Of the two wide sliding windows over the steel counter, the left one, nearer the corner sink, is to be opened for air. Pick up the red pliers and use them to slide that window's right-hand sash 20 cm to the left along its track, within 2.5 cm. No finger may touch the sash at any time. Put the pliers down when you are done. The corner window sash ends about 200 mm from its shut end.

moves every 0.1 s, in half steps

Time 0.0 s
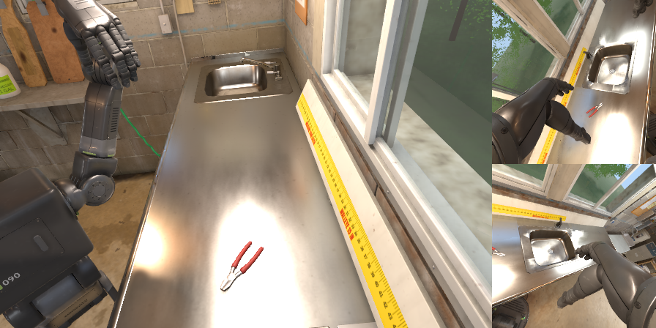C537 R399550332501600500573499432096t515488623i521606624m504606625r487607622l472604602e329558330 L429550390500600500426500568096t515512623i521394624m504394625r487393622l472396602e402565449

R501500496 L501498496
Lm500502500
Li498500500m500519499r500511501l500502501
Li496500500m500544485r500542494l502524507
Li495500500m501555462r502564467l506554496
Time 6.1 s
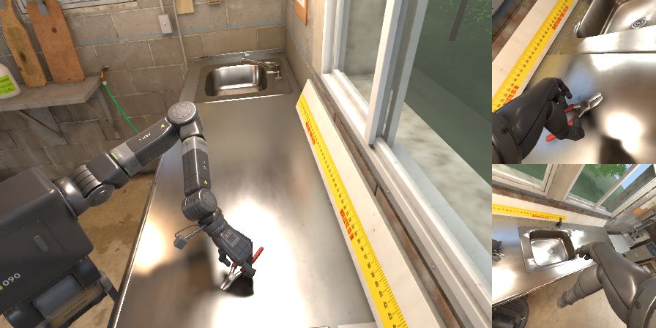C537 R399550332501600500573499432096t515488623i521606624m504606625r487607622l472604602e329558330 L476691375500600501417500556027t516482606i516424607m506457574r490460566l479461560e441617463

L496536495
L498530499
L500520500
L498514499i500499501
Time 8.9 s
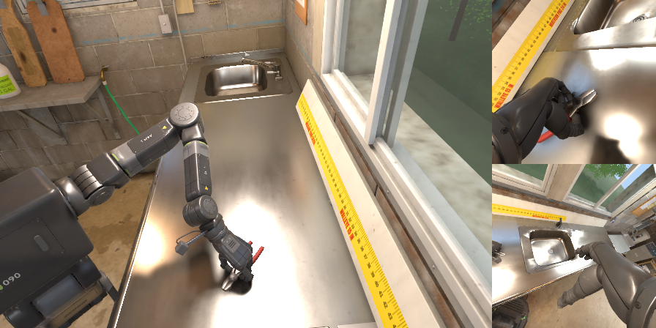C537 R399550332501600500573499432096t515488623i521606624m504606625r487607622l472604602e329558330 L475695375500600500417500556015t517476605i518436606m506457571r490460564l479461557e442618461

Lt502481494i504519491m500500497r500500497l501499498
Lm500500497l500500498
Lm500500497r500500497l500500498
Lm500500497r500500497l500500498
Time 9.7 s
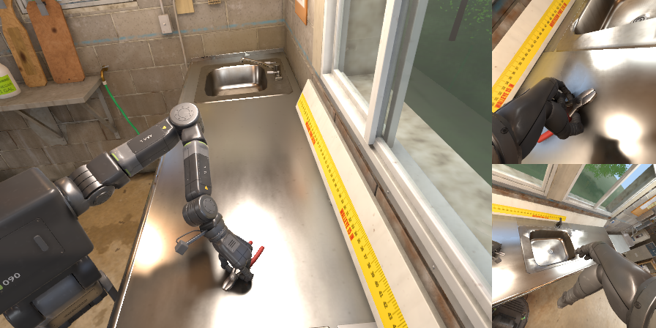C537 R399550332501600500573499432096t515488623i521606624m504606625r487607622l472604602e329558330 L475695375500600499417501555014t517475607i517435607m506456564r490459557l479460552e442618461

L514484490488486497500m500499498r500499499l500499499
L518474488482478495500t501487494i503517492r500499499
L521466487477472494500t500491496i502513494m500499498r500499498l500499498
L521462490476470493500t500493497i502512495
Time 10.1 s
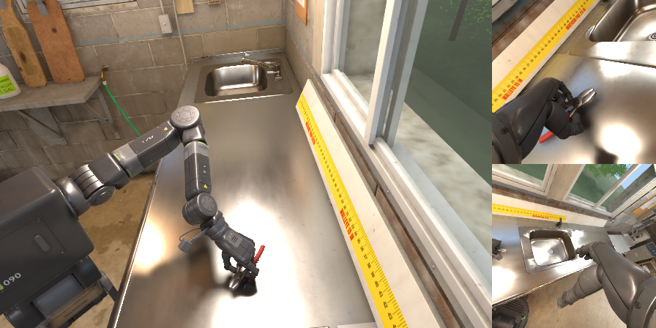C537 R400550332500600500573499432096t515488623i521606624m504606625r487607622l472604602e329558330 L480690373504599487409510541015t517475607i517434608m506455562r490458556l478458551e441621463

L522462493474468492500t500491496i502514494r500499499
L522464496473468494500t500489495i503516492
L524466500473468494500t501487494i504518491
L525468502474468492500t501485493i504519489m500500501l500500501
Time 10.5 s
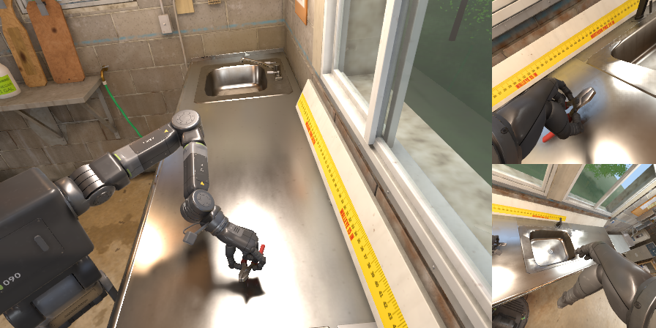C537 R399550332501600500573499432096t515488623i521606624m504606625r487607622l472604602e329558330 L485683372513595471403519518015t517475606i520435608m506455562r490457555l478458550e440626466

L521468505474470492500t501483493i503521488
L519468508474470492500
L518468512476470493500
L517468514475468495500
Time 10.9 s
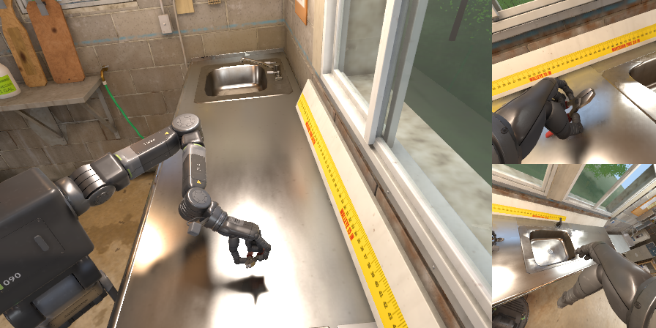C537 R399550332501600500573499432096t515488623i521606624m504606625r487607622l472604602e329558330 L489677374525587459403525494014t516474607i520435608m506455563r490457556l478458551e438631469

L516470516473468494500
L515472517474468492500
L514472519477470491500
L514468519478470490500
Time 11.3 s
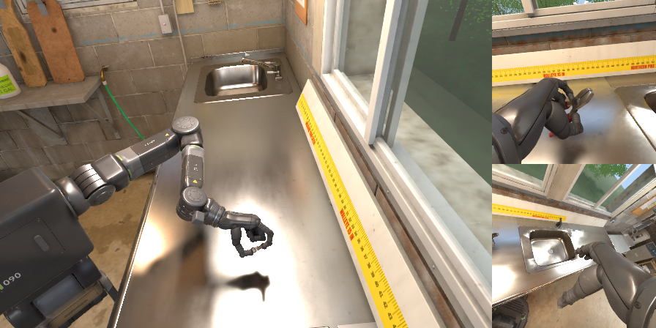C537 R399550332501600500573499432096t515488623i521606624m504606625r487607622l472604602e329558330 L493672378539578451409526469014t516474607i520435608m506455563r490457556l478458551e437634470

L517454514484472484500
L522438507491476477500t503483492
L527420499500480471500
L533410494505482467500
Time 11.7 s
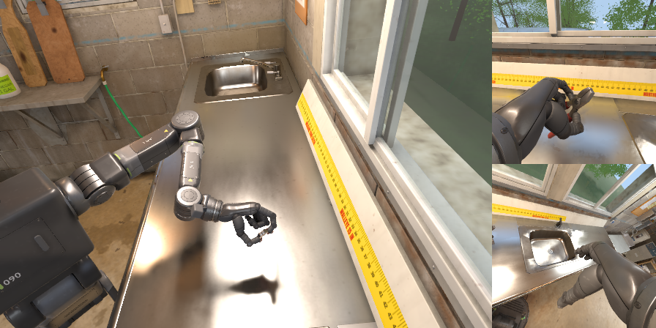C537 R399550332501600500573499432096t515488623i521606624m504606625r487607622l472604602e329558330 L499659380559567454420538453014t517474607i520435608m506455563r490457556l478458551e439627467

L536402490510482463500
L537402491510482463500
L536400490510482463500
L537404491510482463500
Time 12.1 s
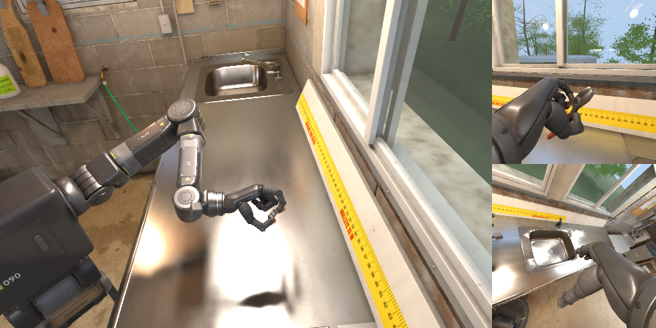C537 R399550332501600500573499432096t515488623i521606624m504606625r487607622l472604602e329558330 L507639379578553466438559448014t518474607i520435608m506455563r490457556l478458551e443613458

L537404491511484462500
L540404491511484462500
L544412491514488466500
L552420492519494469500
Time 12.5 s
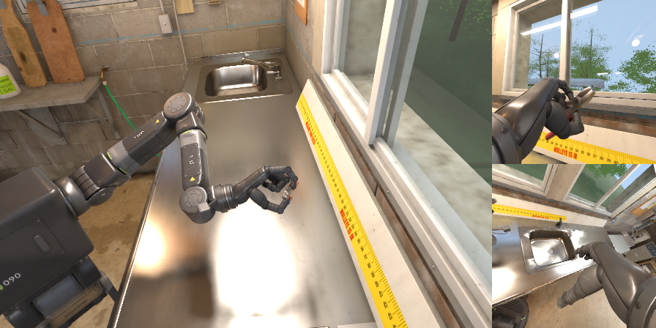C537 R400550332501600500573499432096t515488623i521606624m504606625r487607622l472604602e329558330 L516621378591534478459576449014t518474607i520435608m506455563r490457556l478458551e445604449

L561432495525502471500
L567440497530506474500
L572444498533510476500
L573446496533512476500
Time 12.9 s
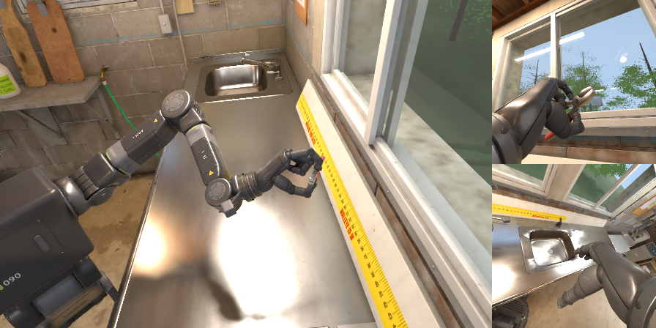C537 R400550332500600500573499432096t515488623i521606624m504606625r487607622l472604602e329558330 L531609377595522479472590467014t518474607i520435608m506455563r490457556l478458551e444601446

L573446496533512476500
L573448496535512478500
L567450497533510479500
L562456498530510481500
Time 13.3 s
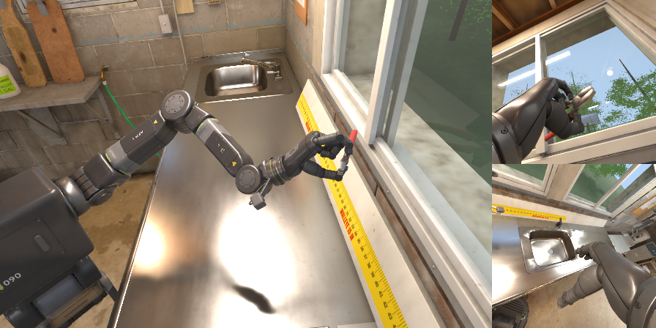C537 R400550332501600500573499432096t515488623i521606624m504606625r487607622l472604602e329558330 L545599376596512476485598490014t519474607i520435608m506455563r490457556l478458551e445600443

L547466498522508486500
L530478499513506492500
L513488499508502496500
hold
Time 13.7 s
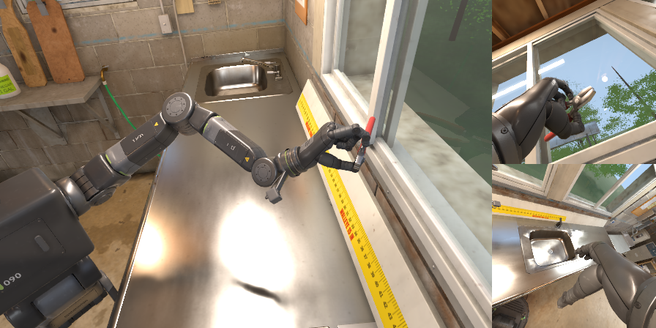C537 R400550332500600500573499432096t515488623i521606624m504606625r487607622l472604602e329558330 L551595376596509474490600499014t519474607i520435608m506455563r490457556l478458551e446600440

L496496499
hold
hold
hold
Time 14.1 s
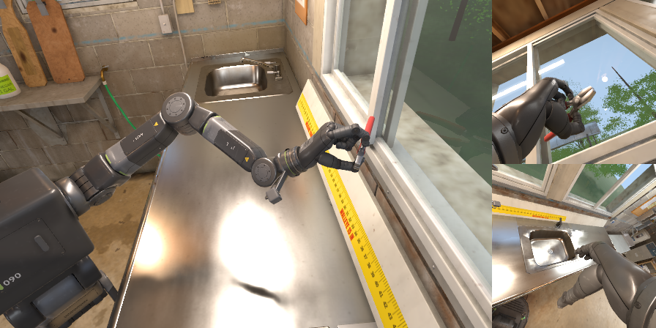C537 R400550332500600500573499432096t515488623i521606624m504606625r487607622l472604602e329558330 L551595376596509474490600499014t519474607i520435608m506455563r490457556l478458551e446600440

hold
L494496501
L494494501
hold
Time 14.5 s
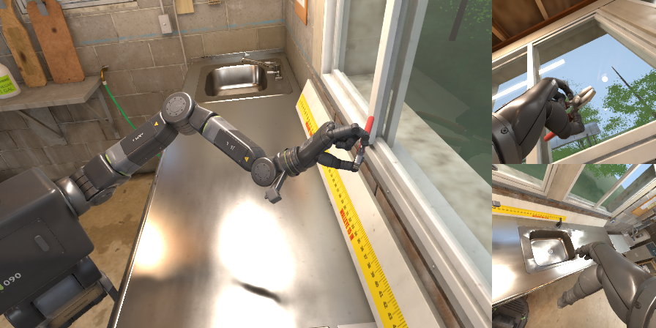C537 R400550332500600500573499432096t515488623i521606624m504606625r487607622l472604602e329558330 L551595377596509474490600499014t519474607i520435608m506455563r490457556l478458551e446600440

hold
hold
L506496502500498500500
L518496505501496503500
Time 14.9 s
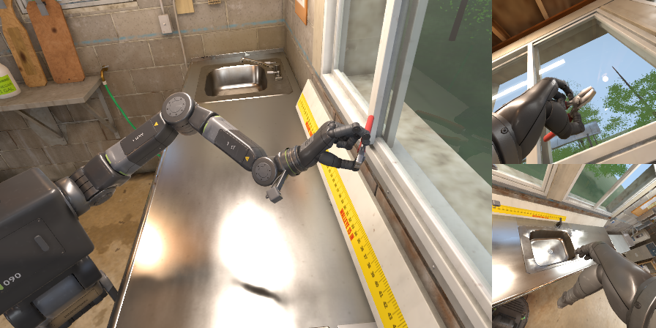C537 R400550332500600500573499432096t515488623i521606624m504606625r487607622l472604602e329558330 L552595377596509475490599499014t519474607i520435608m506455563r490457556l478458551e446600440

L538496509501492506500e509494470
L550494512502488508500
L554494517503486509500
L548494523502486508500
